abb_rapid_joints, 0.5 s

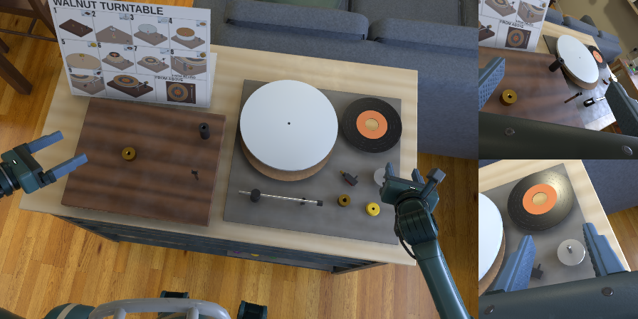R joints 36 80 -30 113 -126 58 41, 532 -430 186, 76 -8 -64, -11 -99 -1, 53. L joints 4 56 30 119 -80 67 4, 449 329 287, 70 -64 -32, -49 -75 44, 110. Torso joints 423. Base. Camera 195 -79 1137, 31 4 -95, 14 -99 0
T_ROB_R: MoveAbsJ [35.7,80.0,-30.2,112.5,-125.6,57.7,41.1], vmax, fine, tool0;
T_ROB_R: g_MoveTo 52.6;
T_ROB_L: MoveAbsJ [3.5,56.5,29.6,118.5,-79.5,66.7,3.6], vmax, fine, tool0;
T_ROB_L: g_MoveTo 110.0;
Set_torso [423.0];
Set_base [0.0,0.0,0.0];

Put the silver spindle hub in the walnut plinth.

T_ROB_R: MoveAbsJ [35.8,79.9,-30.2,112.5,-125.6,57.7,41.1], vmax, fine, tool0;
T_ROB_R: g_MoveTo 25.6;
T_ROB_L: MoveAbsJ [33.6,72.0,-4.9,102.8,-80.0,65.9,17.9], vmax, fine, tool0;
